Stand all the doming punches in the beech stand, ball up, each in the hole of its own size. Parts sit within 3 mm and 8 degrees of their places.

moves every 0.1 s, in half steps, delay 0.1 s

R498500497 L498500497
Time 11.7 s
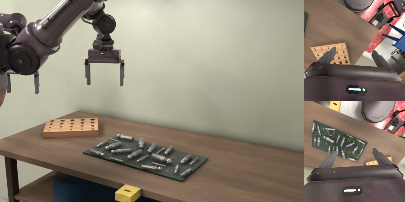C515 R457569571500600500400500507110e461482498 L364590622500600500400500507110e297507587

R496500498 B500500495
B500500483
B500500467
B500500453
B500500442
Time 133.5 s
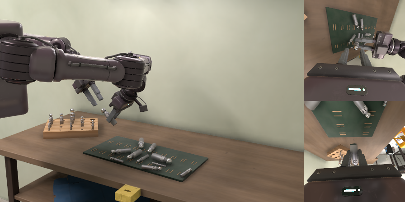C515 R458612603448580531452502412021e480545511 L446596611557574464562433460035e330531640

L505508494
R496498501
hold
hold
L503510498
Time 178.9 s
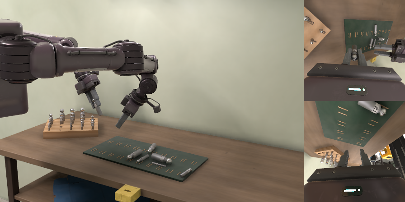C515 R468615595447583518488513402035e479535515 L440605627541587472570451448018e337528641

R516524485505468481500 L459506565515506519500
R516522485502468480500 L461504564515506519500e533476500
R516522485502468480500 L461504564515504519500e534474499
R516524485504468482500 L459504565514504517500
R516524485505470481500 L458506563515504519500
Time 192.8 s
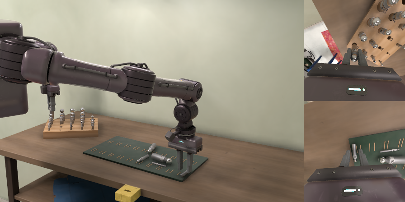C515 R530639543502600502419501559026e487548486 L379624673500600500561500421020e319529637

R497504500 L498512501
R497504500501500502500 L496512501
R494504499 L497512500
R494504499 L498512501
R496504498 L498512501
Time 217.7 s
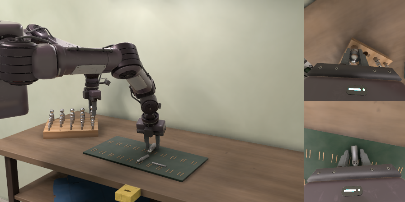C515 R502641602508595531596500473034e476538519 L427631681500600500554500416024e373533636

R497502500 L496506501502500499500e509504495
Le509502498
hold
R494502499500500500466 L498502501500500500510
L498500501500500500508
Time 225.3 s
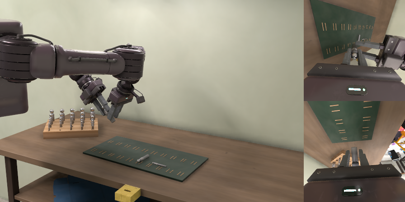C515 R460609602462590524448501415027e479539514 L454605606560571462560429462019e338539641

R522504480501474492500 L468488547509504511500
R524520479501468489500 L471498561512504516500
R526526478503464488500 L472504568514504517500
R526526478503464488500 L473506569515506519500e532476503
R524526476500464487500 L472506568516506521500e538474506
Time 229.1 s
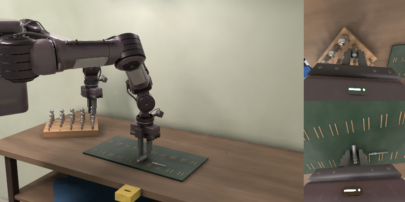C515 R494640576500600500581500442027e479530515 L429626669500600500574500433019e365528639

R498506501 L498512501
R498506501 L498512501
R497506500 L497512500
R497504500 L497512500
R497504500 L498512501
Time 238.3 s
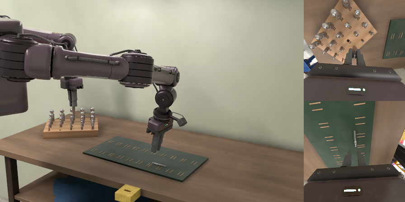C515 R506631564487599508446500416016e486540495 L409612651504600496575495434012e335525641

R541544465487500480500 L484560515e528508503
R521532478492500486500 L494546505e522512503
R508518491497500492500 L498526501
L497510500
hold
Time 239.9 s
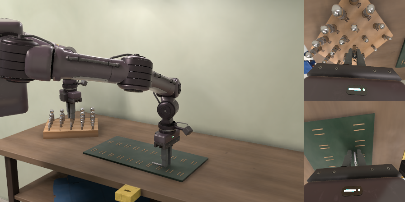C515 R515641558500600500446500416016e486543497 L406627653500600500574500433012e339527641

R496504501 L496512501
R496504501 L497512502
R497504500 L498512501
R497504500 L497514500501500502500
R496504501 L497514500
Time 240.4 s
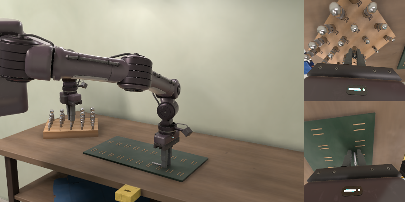C515 R514642558500600500446500416016e485543497 L406630653500600500574500433012e340528641

R496504501 L498512501
R497504500 L497512502
R497504500 L496512501
R496504501 L496512501
hold
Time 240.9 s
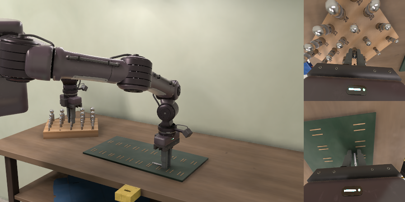C515 R514643558500600500446500416016e485543498 L406633653500600500574500433012e341529641

hold
R497500500499498498484 L498502501500500500510
L498502501500500500508
R497500500500500500500
hold
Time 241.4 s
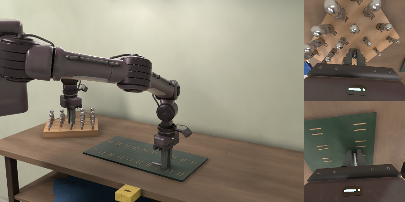C515 R514643558500600500447500415016e485544498 L407634654500600500574500433015e341529641

hold
hold
hold
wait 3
R494490499 L496486501
R494474499501500502500 L497466500
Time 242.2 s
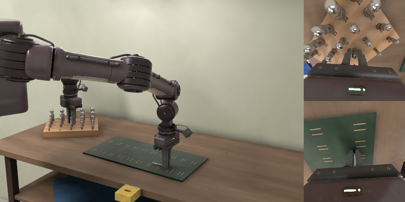C515 R514643558500600500447500415005e485544498 L407634654500600500574500433020e341529641

R489452506506504505500 L507442492498500497500
R478438517511508511500 L517428479492502493500
R451444535516510518500 L539436462485504487500
R429456553521514524500 L560452443478506482500
R415468564522514526500 L574462432474508477500e526490500
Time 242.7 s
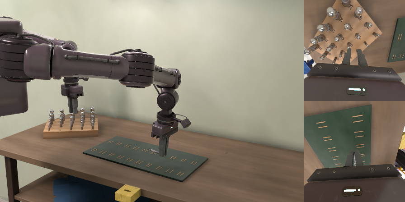C515 R509631562492599509442502418005e487539493 L412618649505600494573492432020e338525641

R409474569524514527500e501518482 L579464428472508474500
R404476569524514527500e499522483 L579464426472508474500
R406474571524516527500e498528484 L578464424472508474500
R407476570524516527500e496536485 L577464427472508474500
R410474570525514526500e495536484 L577464427472508474500
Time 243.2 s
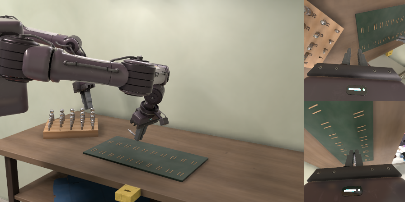C515 R485623580471590532431503428005e487545489 L434608629526591468562459433020e342525641

R412474569525514526500 L573472428472508474500
R417476562524514524500 L565482434473506475500
R437482546516510518500 L546496454480504480500
R461488531510506510500 L525506473487502487500
R479494516506502505500 L510508487
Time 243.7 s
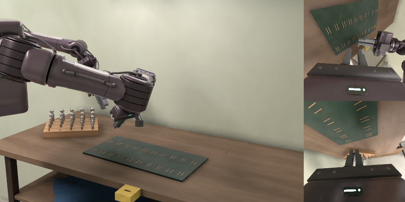C515 R464616597458573554422500438005e485555488 L452601611541573446546432442020e347531642

L500504497498500497500
R499502498
L496502501500500500500
hold
L500508497
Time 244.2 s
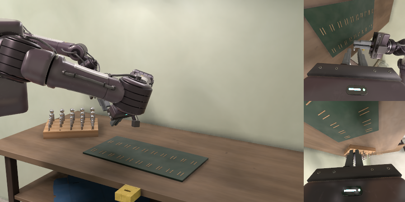C515 R461615599457571556421500439005e484556488 L454602609543570444543429444020e348532642

L504516492
L509526483
L513530477
L512526480502500499500
L506518488
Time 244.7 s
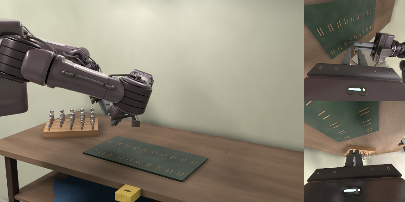C515 R461615599457571556421500439005e484556488 L457607605543571444543429444020e351534641

L501508494
hold
hold
L497502500500500500480
hold
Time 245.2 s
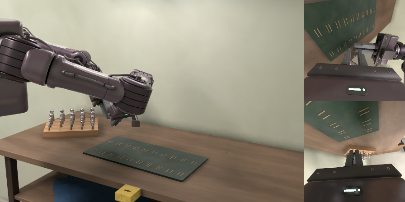C515 R461615599457571556421500439005e484556488 L458609604543571444543429444020e353536641

hold
hold
hold
hold
R497500500500502500511
hold
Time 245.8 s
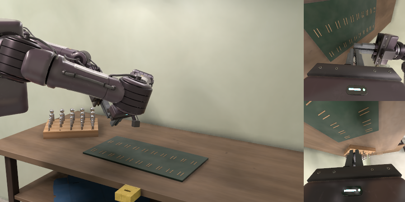C515 R461615599457571556421500439005e484556488 L458609604543571444543429444006e353536641

hold
hold
hold
hold
L496500501
R499498498 L491494507
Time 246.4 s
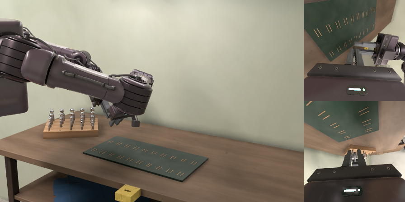C515 R461615599457571556421500439016e484556487 L458609604543571444543429444006e353536641

R502494493 L484488515501500502500
R507484487 L464484528506500505500
R508478478500498500540 L442488540513500510500
R509478470500498500540 L422500546519500515500
R508482461500500500540 L410512550526500520500
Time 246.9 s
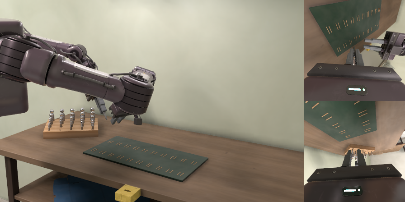C515 R464611595457571556421500439016e485555484 L449606611539577450547436439006e347532642

R510484454499500498540 L402516553528500523500
R509486450497500500540 L402518553528500523500e479472496
R509486450500500500540 L402518553528502523500
R507486451500500500531 L402516556528502523500
R507486451 L402516556530500522500
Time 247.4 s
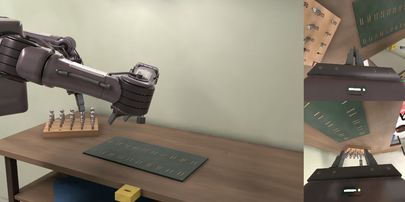C515 R467607582457571556421500439065e486552472 L423610625521594473557465426006e335526641

R507486451 L401518555530500522500
R507486451 L407520553527500522500
R507486451 L417526547524500522500
R509486453 L442542533517500515500
R507488457 L466556519511500507500
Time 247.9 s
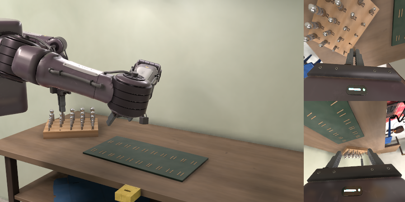C515 R470602568457571556421500439080e485549459 L399615639502600497561496421006e326526639

R505492468 L485550509505500504500
R502496480 L494534502
R498498491 L497518500
hold
hold
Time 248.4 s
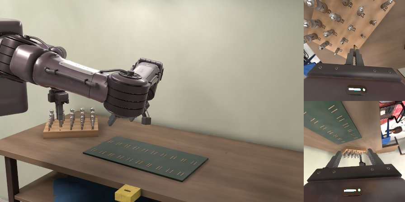C515 R471600562457571556421500439080e483546452 L396625640500600500561500421006e327529639

hold
L497504500e515490503
L498510501
L498512501
L497512500
L497512500
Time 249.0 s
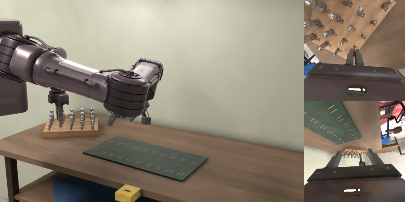C515 R471600562457571556421500439080e483546452 L396626640500600500561500421006e328528639

L497512500
L497512502
L497514502
L497514500
L497514500
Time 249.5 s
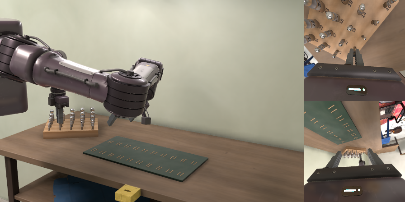C515 R471600562457571556421500439080e483546452 L396629640500600500561500421006e328529640

L496514501
L497512502
L498512501
L497514500
L496514501
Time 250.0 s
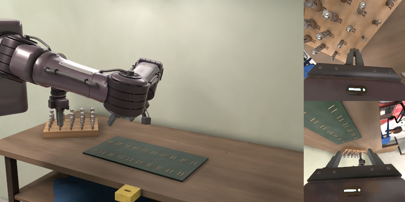C515 R471600562457571556421500439080e483546452 L396632640500600500561500421006e329530640

L497512502500500497510
L497508500500500497508
L497504500500500500500
hold
hold
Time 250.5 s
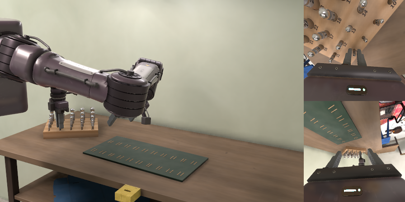C515 R471600562457571556421500439080e483546452 L396634640500600500561500421016e329531640

hold
hold
hold
hold
L497488502
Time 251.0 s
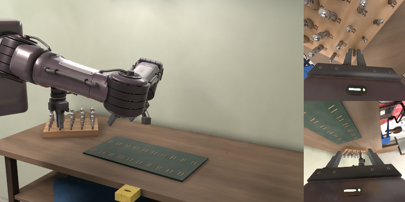C515 R471600562457571556421500439080e483546452 L396634640500600500561500421014e330531640

L497472500
L498448494
L496430485500500500540
L495424468500500500540
L495428451500500500540
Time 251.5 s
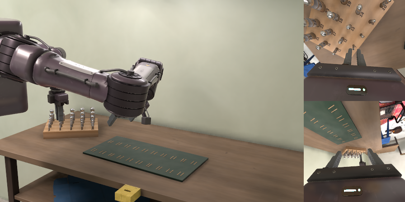C515 R471600562457571556421500439080e483546452 L396623638500600500561500421014e326528639

L494434441500500500540e507474499
Re498492491 L493440442498500501540e516462501
L494456457498500501540e518460501
L495474474500500500535e523464500
L494490489
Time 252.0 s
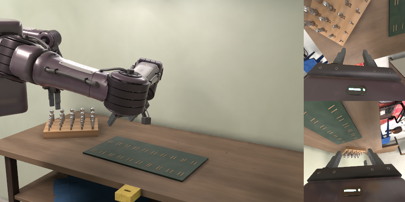C515 R471600562457571556421500439080e483546452 L396606624500600500561500421059e323522638

hold
hold
L498502501
hold
hold
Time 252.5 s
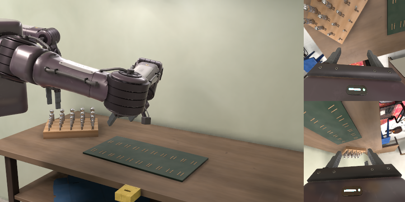C515 R471600562457571556421500439080e483546452 L395604623501600500561500421080e323520637

hold
hold
hold
hold
hold
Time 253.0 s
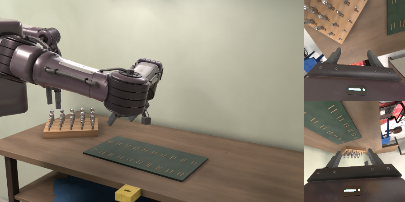C515 R471600562457571556421500439080e483546452 L396604622500600500561500421080e323520637

hold
hold
hold
hold
hold
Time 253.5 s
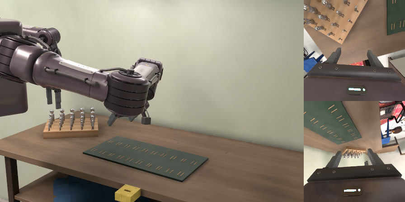C515 R471600562457571556421500439080e483546452 L396604622500600500561500421080e323520637

done
